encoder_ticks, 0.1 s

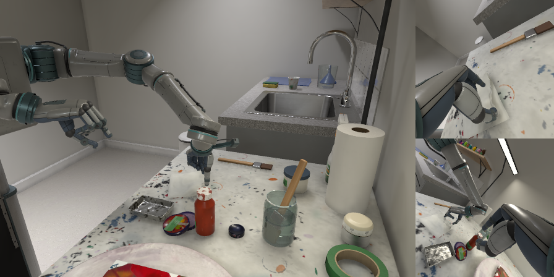R joints 135 30 47 140 -4 48 -70, 423 81 250, 36 35 -86, 61 61 51, 9, tips 15 28 122, 15 67 123, 6 37 87, -9 32 78, -19 32 71. L joints 88 40 65 68 41 122 -67, 547 357 42, 0 0 -100, 59 -81 0, 33, tips 15 -12 122, 15 -83 123, 6 -36 87, -9 -31 78, -18 -32 70. Torso joints 838. Camera 916 -322 476, -43 82 -37, 89 46 -2
3589,2384,2583,3639,1997,2589,1247,9,15,28,122,15,67,123,6,37,87,-9,32,78,-19,32,71,3052,2503,2785,2821,2511,3436,1283,33,15,-12,122,15,-83,123,6,-36,87,-9,-31,78,-18,-32,70,838

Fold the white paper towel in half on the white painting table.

3589,2384,2583,3639,1997,2589,1247,9,15,28,122,15,67,123,6,36,87,-9,31,78,-18,32,71,3052,2503,2784,2819,2511,3435,1281,33,15,-12,122,15,-83,123,7,-37,87,-9,-31,77,-18,-32,70,838
